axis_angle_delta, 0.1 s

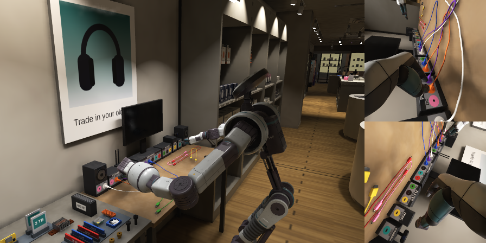R 665 -242 170, 85 -44 -28, 43 90 -11, 56, tips 22 2 154, 22 103 154, 8 54 93. L 788 411 84, 76 -3 -65, -3 100 -8, 1, tips 19 -42 153, 24 -72 155, 9 -56 79. Base. Camera -321 1540 835, 49 -84 -24, -86 -50 1

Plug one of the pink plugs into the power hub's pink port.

right position: 0.9 -1.3 -1.1; rotation: 0.37 0.29 -0.88 13.6; gripper: 4.5; thumb: 0.0 0.8 -0.1; index: 0.0 -1.1 0.0; middle: 0.0 0.0 0.0
left position: -4.5 0.9 3.1; rotation: 0.99 0.11 -0.11 4.6; gripper: 1.3; thumb: 0.2 0.9 0.0; index: -0.1 -1.0 -0.1; middle: 0.0 0.2 0.8
base: 0.0 0.0 0.0
